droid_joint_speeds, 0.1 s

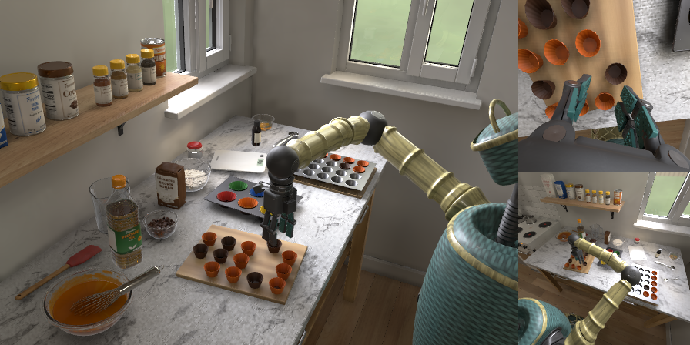R joints 108 18 94 105 109 95 -77, 597 124 101, 0 0 -100, -25 -97 0, 52. Torso joints 436. Base. Camera 18 1096 913, 49 -73 -48, -82 -57 4

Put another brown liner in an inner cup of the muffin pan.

[0.06, -0.52, -0.03, -0.35, -0.01, -0.13, 0.28, 0.53, -0.001, 0.000, 0.000, 0.00]
